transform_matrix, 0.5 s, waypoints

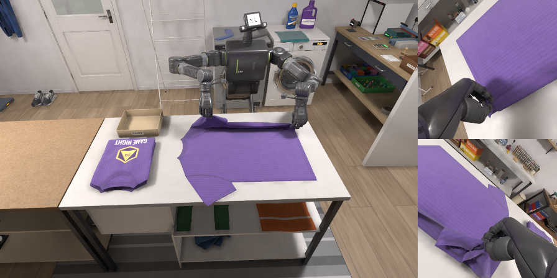R 561 -274 135, -13 -1 -99, 99 3 -13, 0, tips 16 52 119, 23 58 127, 4 51 124, -12 48 122, -27 50 109. L 572 221 56, -39 0 -92, -92 0 39, 0, tips 16 -46 122, 27 -56 126, 4 -56 126, -12 -50 122, -27 -52 109. Base. Camera 1691 -270 925, -76 -1 -65, 1 100 -3
right matrix: -0.029 0.991 -0.131 0.561 1.000 0.029 -0.006 -0.274 -0.002 -0.131 -0.991 0.135; gripper: 0.000; thumb: 0.016 0.052 0.119; index: 0.023 0.058 0.127; middle: 0.004 0.051 0.124; ring: -0.012 0.048 0.122; little: -0.027 0.050 0.109
left matrix: -0.002 -0.920 -0.392 0.572 -1.000 0.002 0.002 0.221 -0.001 0.392 -0.920 0.056; gripper: 0.000; thumb: 0.016 -0.046 0.122; index: 0.027 -0.056 0.126; middle: 0.004 -0.056 0.126; ring: -0.012 -0.050 0.122; little: -0.027 -0.052 0.109
base: 0.000 0.000 0.000

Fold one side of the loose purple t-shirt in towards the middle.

right matrix: -0.002 0.974 -0.225 0.627 1.000 0.001 -0.003 -0.275 -0.003 -0.225 -0.974 0.109; thumb: 0.019 0.072 0.107; index: 0.020 0.034 0.116; middle: 0.005 0.044 0.120; ring: -0.012 0.049 0.122; little: -0.027 0.051 0.109
left matrix: -0.004 -0.851 -0.526 0.593 -1.000 0.001 0.006 0.221 -0.005 0.526 -0.851 0.050; thumb: 0.020 -0.073 0.107; index: 0.019 -0.036 0.117; middle: 0.005 -0.045 0.120
